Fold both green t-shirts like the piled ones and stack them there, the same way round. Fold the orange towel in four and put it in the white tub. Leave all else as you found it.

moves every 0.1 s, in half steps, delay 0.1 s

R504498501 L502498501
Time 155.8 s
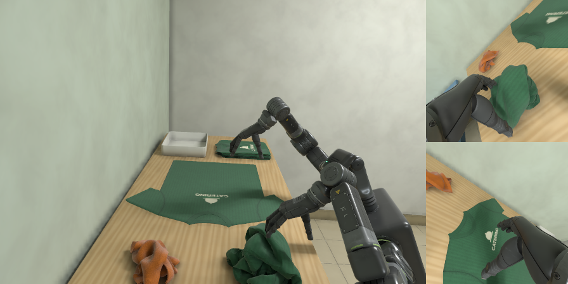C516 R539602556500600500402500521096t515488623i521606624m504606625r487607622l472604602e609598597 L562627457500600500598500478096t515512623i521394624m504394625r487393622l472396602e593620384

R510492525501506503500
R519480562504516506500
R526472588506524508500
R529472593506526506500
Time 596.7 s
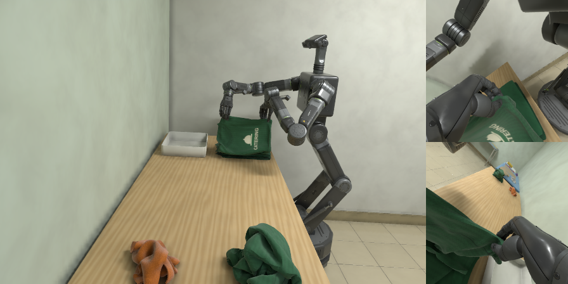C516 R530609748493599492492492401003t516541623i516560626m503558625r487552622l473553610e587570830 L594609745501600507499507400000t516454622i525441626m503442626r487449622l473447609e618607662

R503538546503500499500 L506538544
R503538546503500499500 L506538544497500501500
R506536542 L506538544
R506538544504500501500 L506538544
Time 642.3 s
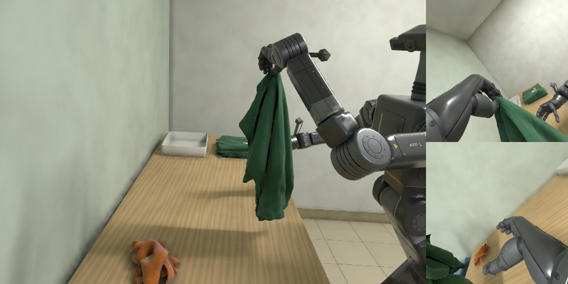C516 R561600576448510415415500552089t515494624i521599625m504599625r487600621l472598606e678592633 L550517513499573568500568427000t511451620i522444625m504441626r488450622l473447609e584553421

R494488517 L504516501498522499500
R499490510 L503510499498514499500
R501494503
hold
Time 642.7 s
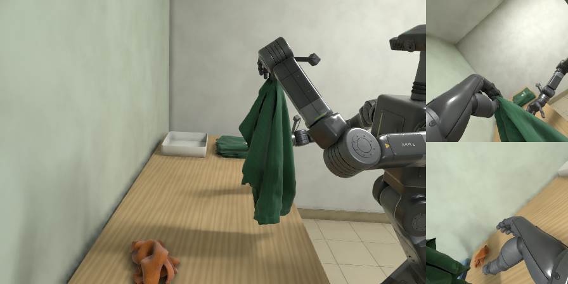C516 R559598579449509414414500551089t515494624i521599625m504599625r487600621l472598606e677590635 L551521514509574567490567427000t511451620i522444625m504441627r488450622l473447609e582554427

hold
L503496497
hold
hold
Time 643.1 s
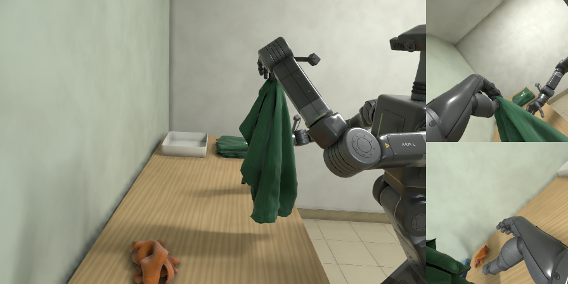C516 R559597579449510414414500551089t515494624i521599625m504599625r487600621l472598606e677589635 L551521514509574566490567426000t511451620i522444625m504441627r488450622l473447609e583554427

hold
hold
hold
hold
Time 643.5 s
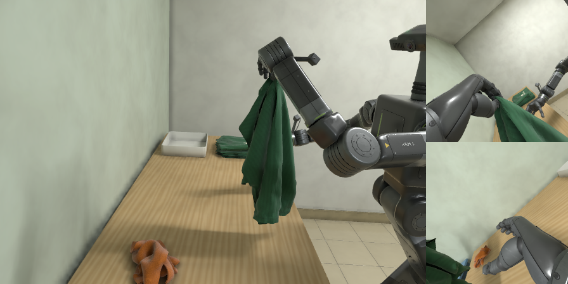C516 R559598579449509415414500551089t515494624i521599625m504599625r487600621l472598606e677589635 L551521514509574566490567426000t511451620i522444625m504441627r488450622l473447609e582554427

hold
hold
hold
hold
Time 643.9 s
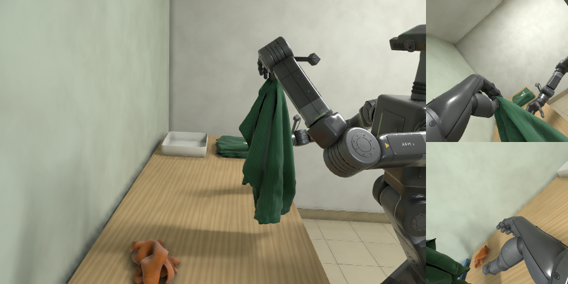C516 R559598579449509414414500551089t515494624i521599625m504599625r487600621l472598606e677589635 L551521514509574566490567426000t511451620i522444625m504441627r488450622l473447609e582554427

hold
hold
hold
hold
